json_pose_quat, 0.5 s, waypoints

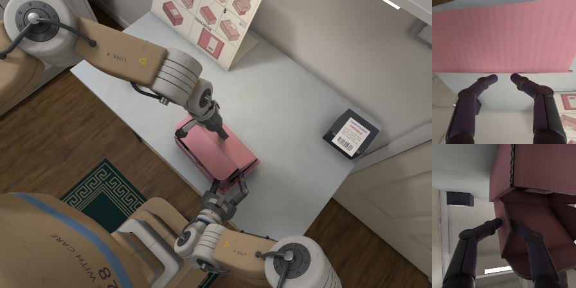R 439 -70 957, 92 20 -34, -21 98 1, 2, tips 0 -11 144, 0 8 146. L 486 52 999, 23 -13 -96, 13 99 -10, 22, tips 0 20 146, 0 -19 146. Base. Camera 256 -121 1670, 27 20 -94, 67 -74 4
{"right": {"position": [0.439, -0.070, 0.957], "rotation": [0.572, -0.082, 0.814, 0.063], "gripper": 0.002, "thumb": [0.000, -0.011, 0.144], "index": [0.000, 0.008, 0.146]}, "left": {"position": [0.486, 0.052, 0.999], "rotation": [0.120, 0.060, 0.989, -0.059], "gripper": 0.022, "thumb": [0.000, 0.020, 0.146], "index": [0.000, -0.019, 0.146]}, "base": [0.000, 0.000, 0.000]}

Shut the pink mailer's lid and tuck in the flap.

{"right": {"position": [0.436, -0.070, 0.958], "rotation": [0.571, -0.084, 0.814, 0.063], "gripper": 0.023, "thumb": [0.000, -0.020, 0.146], "index": [0.000, 0.019, 0.147]}, "left": {"position": [0.485, 0.052, 0.999], "rotation": [0.123, 0.060, 0.989, -0.060], "thumb": [0.000, 0.018, 0.146], "index": [0.000, -0.020, 0.147]}}
